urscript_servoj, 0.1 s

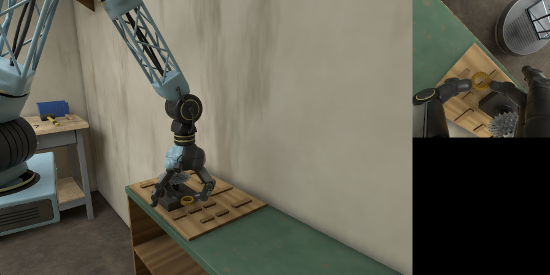R joints 36 22 24 132 -18 29 -138, 513 -124 92, 1 0 -100, -77 64 0, 34, tips 0 -31 158, 30 95 176, 0 26 160, -30 95 176. Torso joints 542. Camera 205 -837 505, 45 85 -28, 88 -47 -2
servoj([0.6368, 0.3837, 0.4181, 2.2981, -0.3138, 0.5064, -2.4131])
rq_move(199)
set_thumb([0.000, -0.031, 0.158])
set_index([0.030, 0.095, 0.176])
set_middle([0.000, 0.026, 0.160])
set_ring([-0.030, 0.095, 0.176])
set_torso([0.542])

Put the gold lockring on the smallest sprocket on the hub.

servoj([0.6426, 0.3332, 0.5274, 2.2858, -0.2914, 0.5909, -2.6274])
rq_move(224)
set_thumb([0.000, -0.026, 0.156])
set_index([0.030, 0.095, 0.177])
set_middle([0.000, 0.019, 0.157])
